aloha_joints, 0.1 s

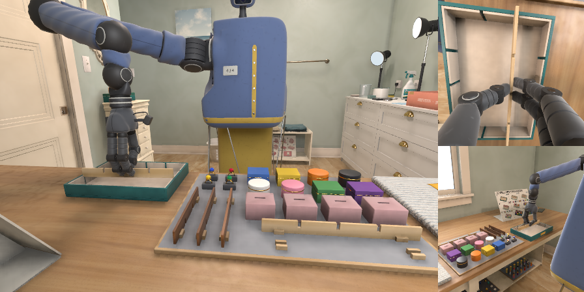R joints 113 53 -122 124 -70 1 156, 635 -310 823, 6 2 -100, 100 3 6, 0, tips 0 -11 176, 15 10 177, -15 10 177. Torso joints 586. Base. Camera 1246 64 1059, -95 -15 -26, -15 99 -2
[1.969, 0.930, -2.123, 2.163, -1.218, 0.014, 2.724, 0.00, 0.000, -0.011, 0.176, 0.015, 0.010, 0.177, -0.015, 0.010, 0.177, 0.586, 0.000, 0.000, 0.000]

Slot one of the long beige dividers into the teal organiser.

[1.965, 0.925, -2.121, 2.157, -1.220, 0.013, 2.744, 0.00, 0.000, 0.007, 0.167, 0.015, -0.005, 0.170, -0.015, -0.005, 0.170, 0.586, 0.000, 0.000, 0.000]
